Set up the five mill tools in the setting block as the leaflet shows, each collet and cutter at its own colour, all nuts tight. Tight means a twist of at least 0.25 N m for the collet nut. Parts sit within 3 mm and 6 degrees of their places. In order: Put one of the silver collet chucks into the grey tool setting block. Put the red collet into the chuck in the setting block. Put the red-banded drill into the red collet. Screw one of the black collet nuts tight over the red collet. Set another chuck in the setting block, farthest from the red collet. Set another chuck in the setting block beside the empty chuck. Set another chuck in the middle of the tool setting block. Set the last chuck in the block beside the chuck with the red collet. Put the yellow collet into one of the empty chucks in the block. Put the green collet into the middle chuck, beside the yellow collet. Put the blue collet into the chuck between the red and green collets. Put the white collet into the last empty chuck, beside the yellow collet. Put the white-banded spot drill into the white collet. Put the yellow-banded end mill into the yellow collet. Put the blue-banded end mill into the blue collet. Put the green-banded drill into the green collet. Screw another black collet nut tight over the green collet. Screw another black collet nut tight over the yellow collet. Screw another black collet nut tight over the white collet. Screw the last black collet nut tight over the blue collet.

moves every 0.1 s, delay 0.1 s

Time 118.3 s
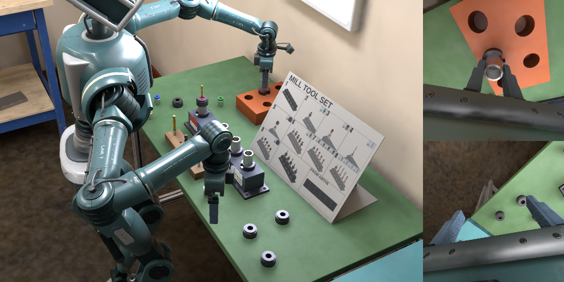C538 R507747507500600500508500600110e443711473 L555773695500600500491500400030e483698706

L501469500e498481501
L499464499500498500500
L495467493500493500500
L489476487500487500500
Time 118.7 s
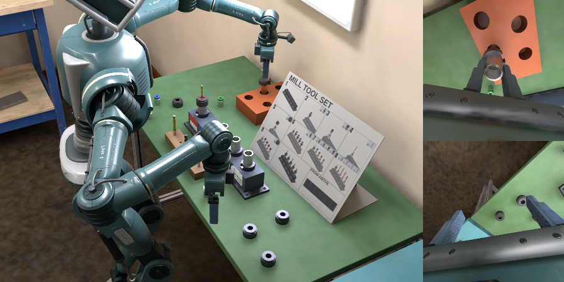C538 R507747507500600500508500600110e443712473 L555761695500600500494500400030e482692706

L484483481500484500500
L482487477500483500500
L480490475500482500500
L479492474500482500500
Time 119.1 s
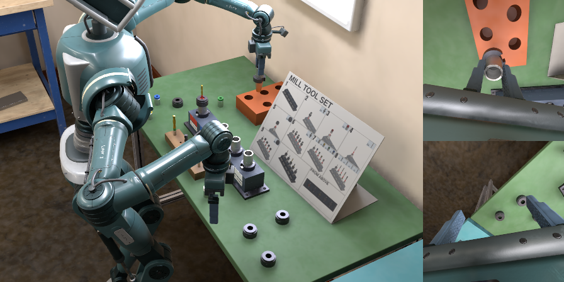C538 R507747507500600500508500600110e443712473 L548755686500600500518500402030e479685710

L479493474500482500500
L480493474500482500500
L480494475500482500500
L479494475500482500500e496487499
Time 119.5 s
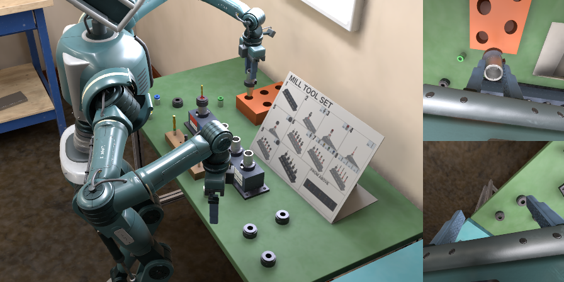C538 R507747507500600500508500600110e443712473 L539752675500600501544501410030e476680711

L479494474500482499500e497486497
L479495474500482500500e498487496
L479495474499482500500e499489495
L479495474499482500500e499488494
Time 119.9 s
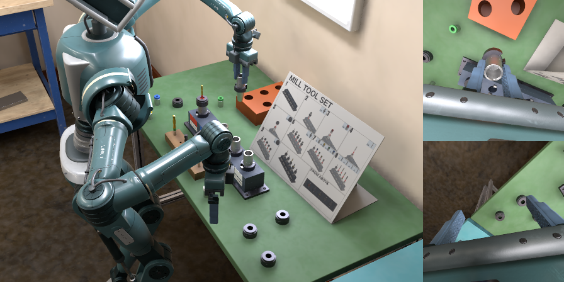C538 R507747507500600500508500600110e443711473 L530751664500600500567500425030e474675710

L479496475500483500500
L479495475500482500500
L479496474500482500500
L479497474500482500500
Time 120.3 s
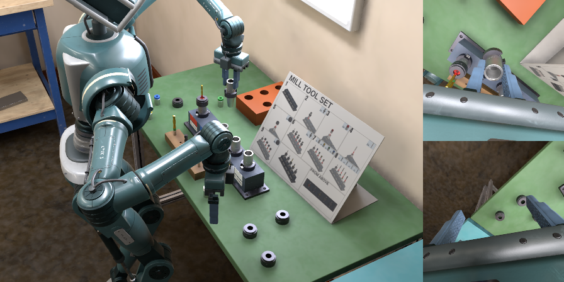C538 R507747507500600500508500600110e443712473 L520749652500600500584500446030e474670707

L479498474500482500500
L479499474500482500500
L480501476500483500500
L482504478500484500500
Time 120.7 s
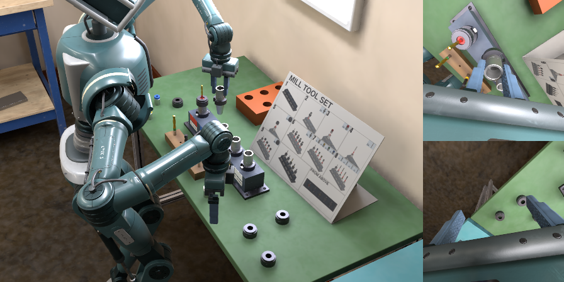C538 R507747507500600500508500600110e443712473 L511749641500600500596500470030e476665702

L487507485500487500500
L492508491500491500500
hold
L499500499
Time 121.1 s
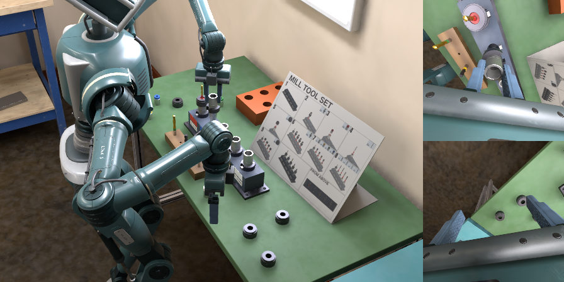C538 R507747507500600500508500600110e443712473 L506753635500600500599500487030e478663696

hold
hold
L500507499
L500515498
L499519499
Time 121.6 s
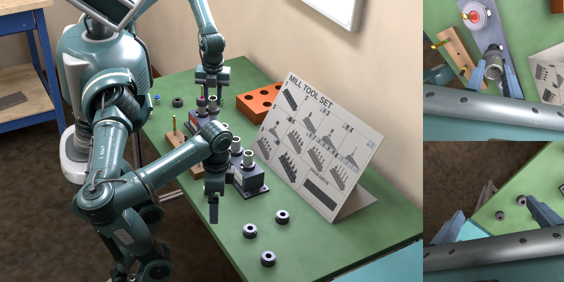C538 R507747507500600500508500600110e443712473 L506755635500600500599500487030e479664696

L500520499
L499518500
L500515500e505505496
L500512500e504504495
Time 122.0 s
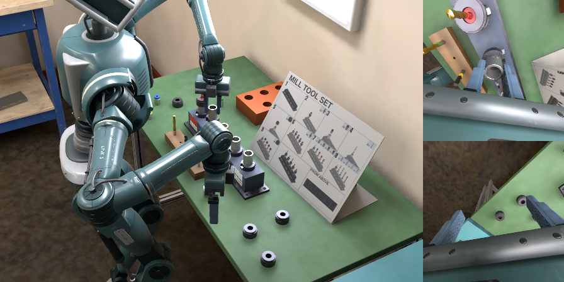C538 R507747507500600500508500600110e443712473 L506764635500600500599500487030e483668694

L500510500e504505496
L499508500e503505498
L499507500e503504498
L499504500e502503498
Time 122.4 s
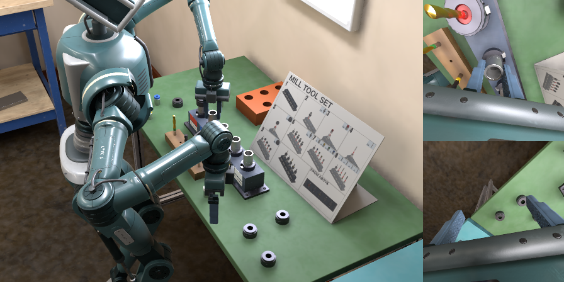C538 R507747507500600500508500600110e443712473 L506769635500600500599500487030e484671692

Le500500500
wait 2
L500499500
L500499500500500500512
hold
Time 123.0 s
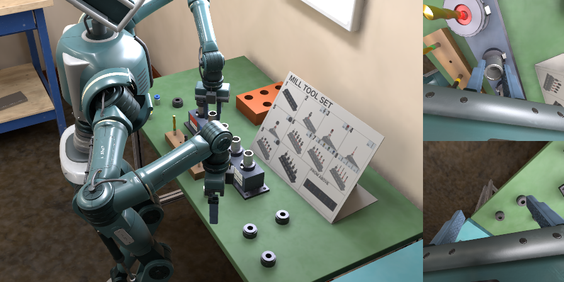C538 R507747507500600500508500600110e443712473 L506770635500600500599500487030e485671692

hold
L500500500
L500499500
L500496500
L500491500
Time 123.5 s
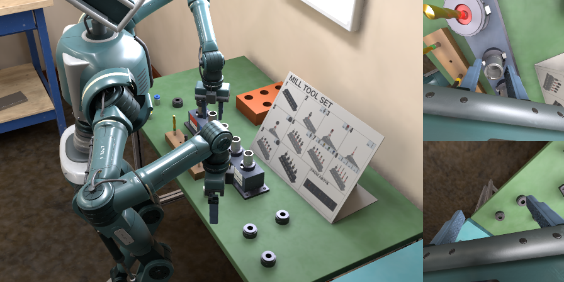C538 R507747507500600500508500600110e443712473 L506769634500600500599500487042e485671692

L500486500
L500483500500501500496
L501482501501506500500
L501482503502513500500
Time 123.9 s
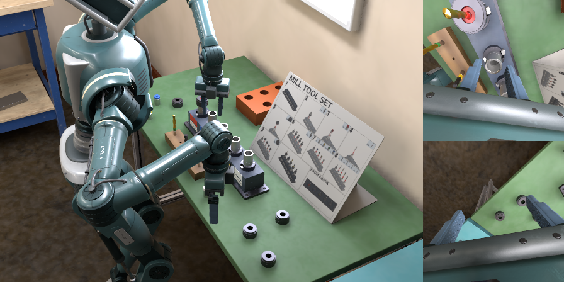C538 R507747507500600500508500600110e443712473 L506764634500600500599500486042e483668693

L502483505502517500500
L502484507502518499500
L503485510503518499500
L503487513503518499500
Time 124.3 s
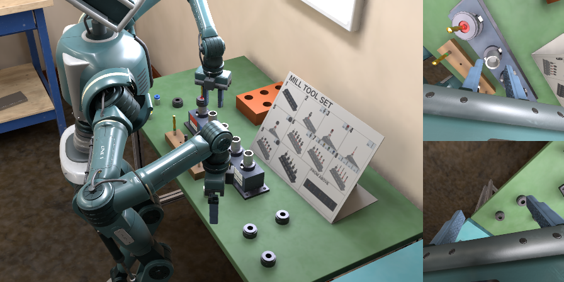C538 R507747507500600500508500600110e443712473 L507756637501600503593500464038e480665696

L504490516502518499500
L504493518502518499500
L504495518502518498500
L504497518502518498500
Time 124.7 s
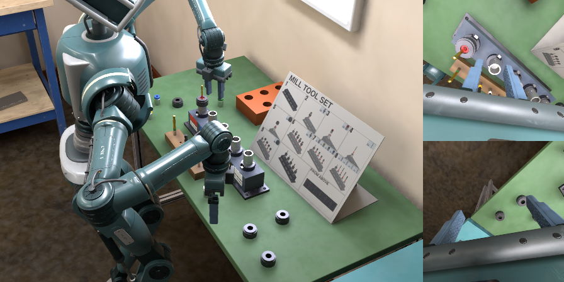C538 R507747507500600500508500600110e443712473 L508751643504600506580500440038e476664701

L504499519502517498500
L505500519502517498500
L505501518502518498500
L504502518502518498500e489502513
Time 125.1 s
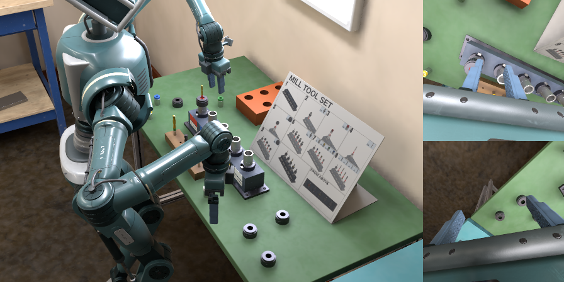C538 R507747507500600500508500600110e443712473 L510751652509599507561500421038e471666708

L504503518501518498500e488502514
L503503518501518497500
L502504518501518497500
L500504517501518498500
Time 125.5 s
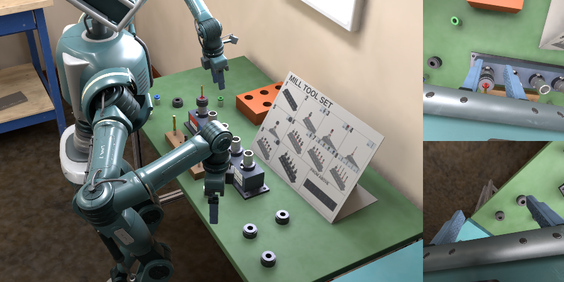C538 R507747507500600500508500600110e443711473 L512752660515599506537500407038e466667714

L497504517501518498500e483515520
L495505516500518497500e480520523
L492506514500518497500e478518522
L490506513500518497500e477518520
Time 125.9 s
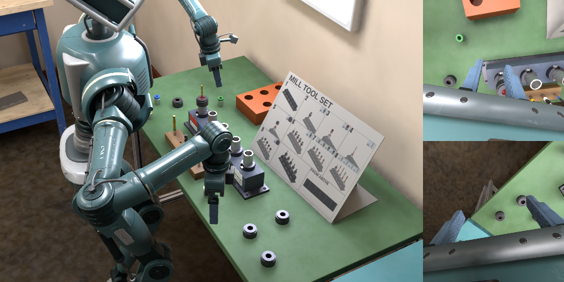C538 R507747507500600500508500600110e443712473 L511754667520598502510500401038e458673723

L488506510500518497500e476520519
L486506508500518498500
L485506507499518498500
L484507505499518497500e473516514
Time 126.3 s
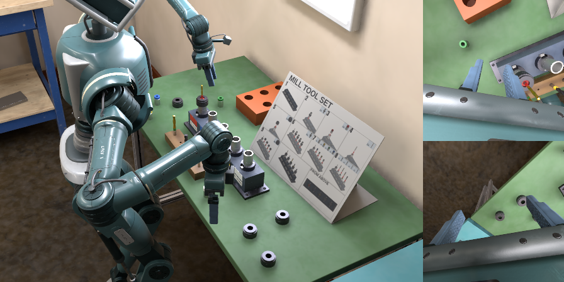C538 R507747507500600500508500600110e443712473 L506756672524597496483500402038e448681731

L482507503499518497500e474520512
L482506502499518498500e475518510
L482505502499518498500e474513508
L483505501498518498500
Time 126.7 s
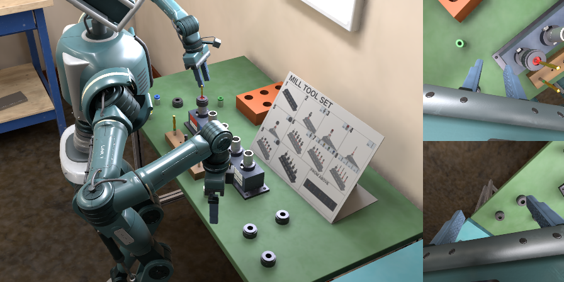C538 R507747507500600500508500600110e443711473 L498759674525596487456500410038e437689736

L482505499498518498500
L481506498498518498500e476514504
L481506498498518498500e476515503
L481505498498518498500
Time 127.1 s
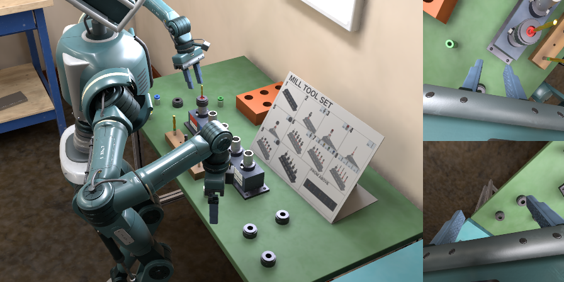C538 R507747507500600500508500600110e443712473 L491762674524595478434500425038e426694739

L481505498498518498500
L481505498498518499500
L480505497497518499500
L480505497497518499500
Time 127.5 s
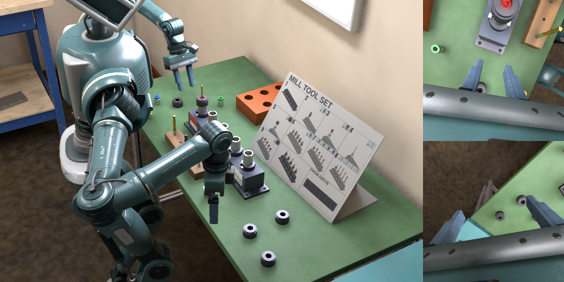C538 R507747507500600500508500600110e443712473 L482764673520593469416500446038e416699739

L480505498498518499500
L480506498498518499500
L480506498497518499500
L480505498497518500500
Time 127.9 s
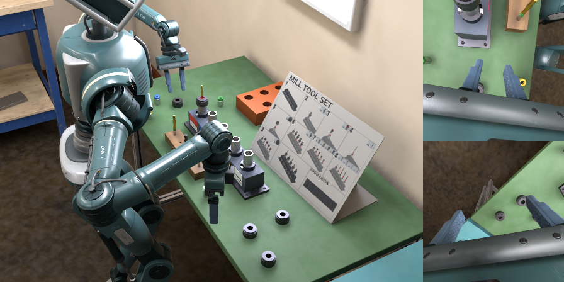C538 R507747507500600500508500600110e443712473 L473766672512592462404500471038e408701738

L480506498497519500500
L481506498497518500500
L481506499497518500500
L480507499498518500500
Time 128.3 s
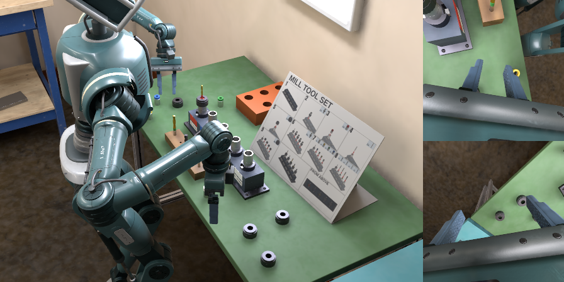C538 R507747507500600500508500600110e443712473 L465769671501590455400500498038e404703737

L480508499498518501500
L480507499497518501500
L481508499497518501500
L481509500498518501500
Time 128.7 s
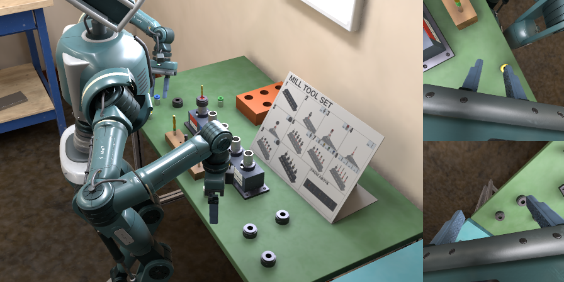C538 R507747507500600500508500600110e443712473 L456772671488588454403500525038e403703737

L483510500498518501500
L485511500498517501500
L490510500498513501500
L495508500499509501500
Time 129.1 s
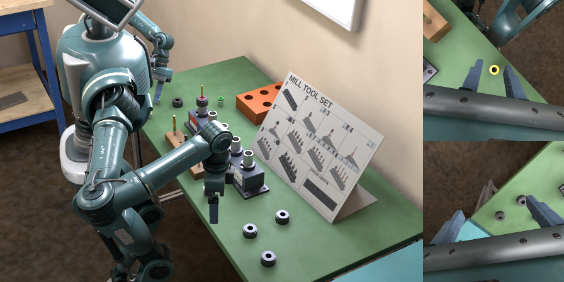C538 R507747507500600500508500600110e443712473 L449777671474586456413500550038e407703738

L498504500
L499501500500501500500
hold
hold
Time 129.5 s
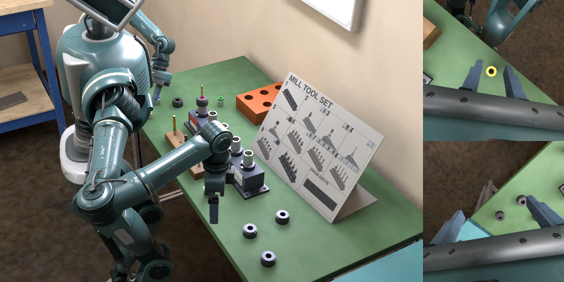C538 R507747507500600500508500600110e443712473 L447779671470585457418500557038e410703738

L502508502
L503516504
L502519504
L500518502e508504499
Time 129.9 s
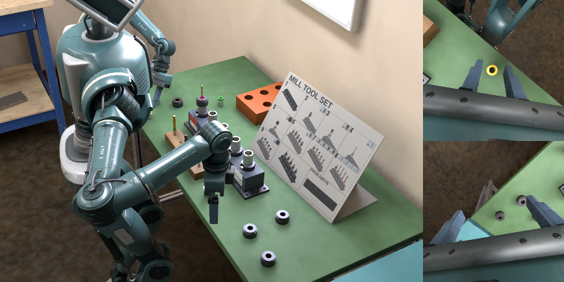C538 R507747507500600500508500600110e443712473 L448782671470585457418500557038e412703739

L500512500e506504500
L500505500e503503499
Le500502499
L500501500
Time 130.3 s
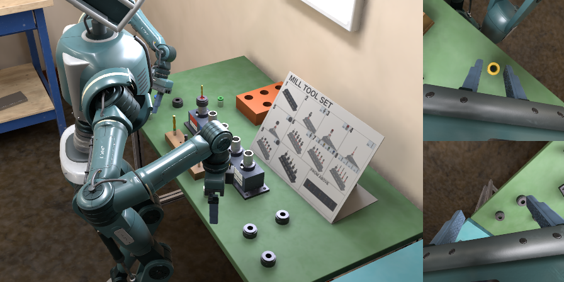C538 R507747507500600500508500600110e443712473 L448788672470585457418500557038e415704739

hold
L500500500500500500472
hold
hold
hold
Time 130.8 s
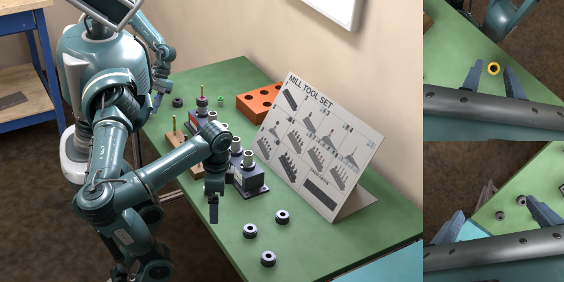C538 R507747507500600500508500600110e443712473 L448788672470585457418500557038e415704739

hold
hold
hold
hold
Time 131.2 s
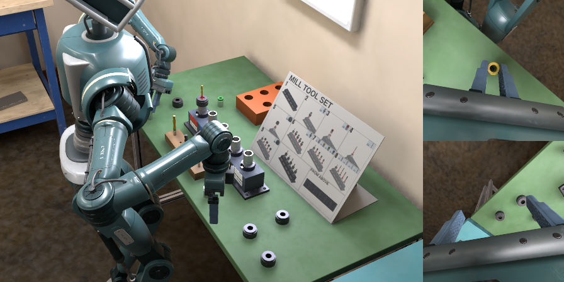C538 R507747507500600500508500600110e443712473 L448788672470585457418500557020e414704739

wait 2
L500497500
L500491500
L503476498
L507461495
L513455488
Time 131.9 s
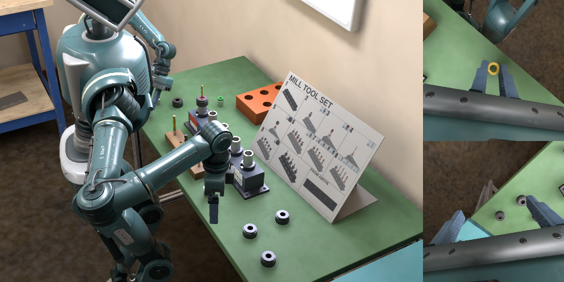C538 R507747507500600500508500600110e443712473 L448783672471585457418500557020e412704739

L520456482
L528463475
L534471470
Re500500500 L537480467e563489493
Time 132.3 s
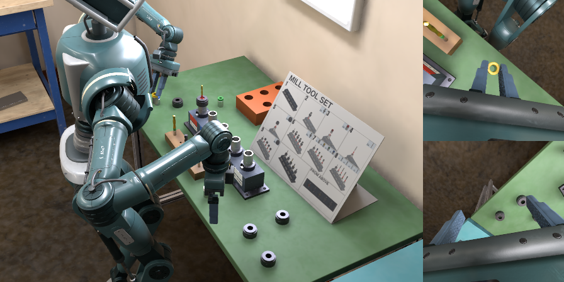C538 R507747507500600500508500600110e443712473 L457764664470585457418500557020e420701739

L539485465
L540489465
L540492464
L541494464
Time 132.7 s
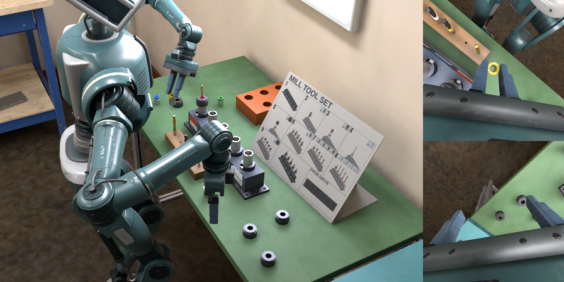C538 R507747507500600499508501600110e443712473 L473757649470585457418500557020e448697734

L541494464e549494469
L541493464
L541493465501500499500
L541494464
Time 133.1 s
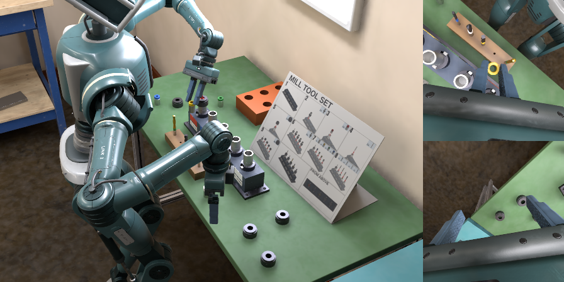C538 R507747507500600499508501600110e444712473 L491753633469585457418500557020e469695721

L541495465
L541495464
L541496465
L541499465e523501457
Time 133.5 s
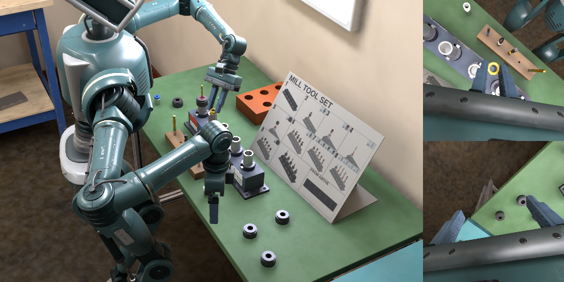C538 R507747507500600499508501600110e444712473 L508751617469585458418499558020e485695703

L537503468e519503458
L528509476e512506468
L518512486
L509509495
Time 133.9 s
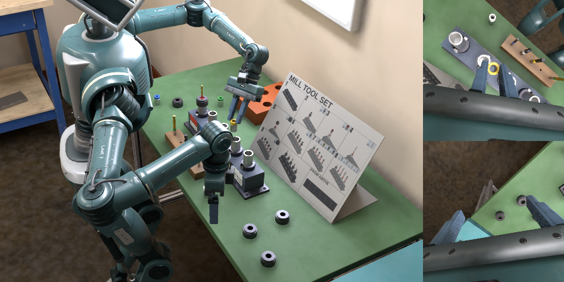C538 R507747507500600500508500600110e443711473 L523752603469585457418499558020e493697685

hold
hold
hold
hold
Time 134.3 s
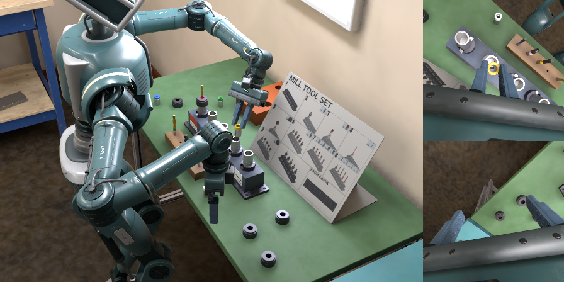C538 R507747507500600500508500600110e443712473 L526754602470585457418500557020e494699683

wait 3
L498500497
L496500493501500501500
L497499492505500506500
L499499493508500511500
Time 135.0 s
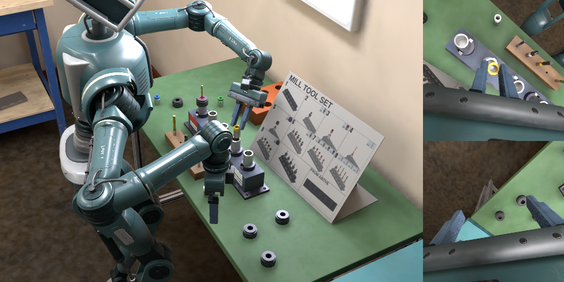C538 R507747507500600500508500600110e443712473 L524754600468585458418497558020e494698682

L501501495508500511500
L501503497506500508500
L501504499
L500503500
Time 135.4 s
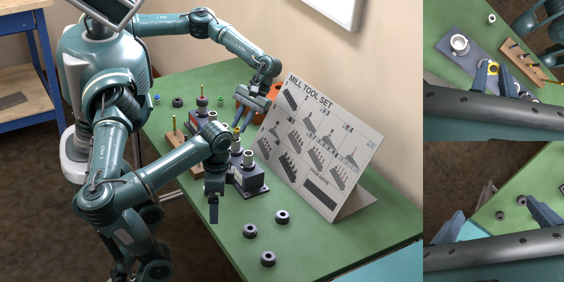C538 R507747507500600500508500600110e443712473 L525755598456584467420480557020e497699670

L501502500500499500500
L502502499
L502502499499500499500
L502502499498500498500
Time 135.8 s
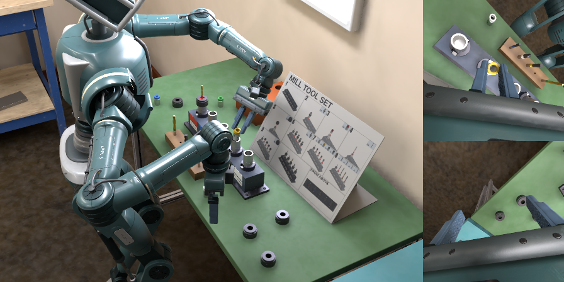C538 R507747507500600500508500600110e443712473 L525755598456583467420480556020e497700669

L500503500496500495500
L498503502495500493500
L498503502497500494500
hold
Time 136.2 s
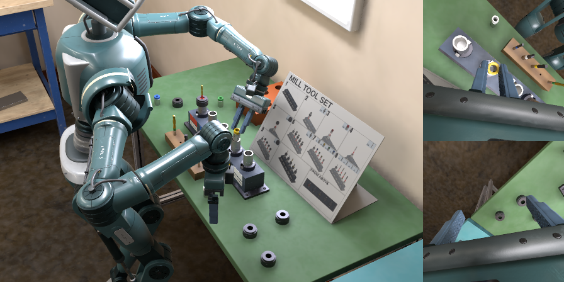C538 R507747507500600500508500600110e443712473 L525755598463584462418490557020e496700674

hold
L502497502497501496500
L503493504494501492500
L504492508
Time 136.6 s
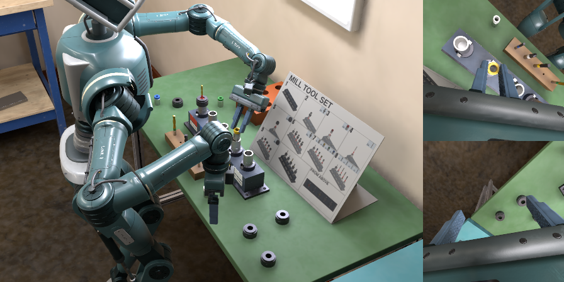C538 R507747507500600500508500600110e443712473 L525755598466585459418495558020e496699677

L502496511
L501499507
hold
hold
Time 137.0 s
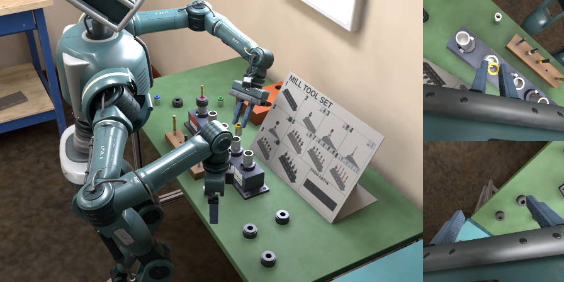C538 R507747507500600500508500600110e443712473 L526753602469585457418499558020e494698682

L497500496
L495500493
L496501492504500506500
L499501493508500512500
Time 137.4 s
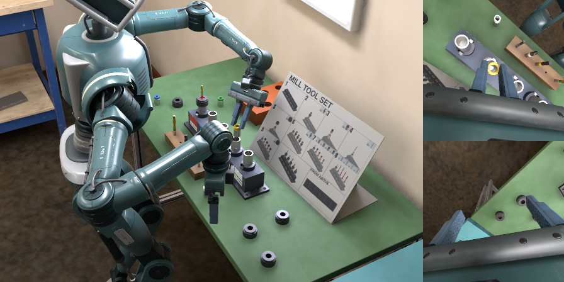C538 R507747507500600500508500600110e443712473 L525753600468585458418498558020e494698682

L500503494508500511500
L501504497506500507500
L501504499
L501503500501500501500
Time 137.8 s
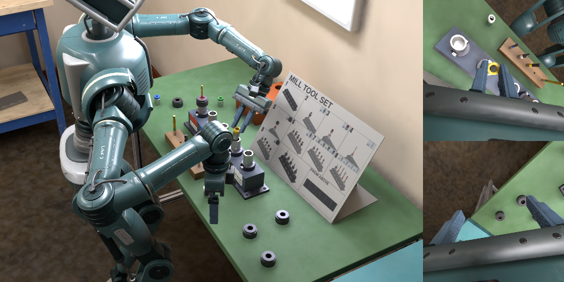C538 R507747507500600500508500600110e443712473 L525754598456583467420480557020e497700670

L501503500
L501502499
L501501499499500499500
L501502499498500498500
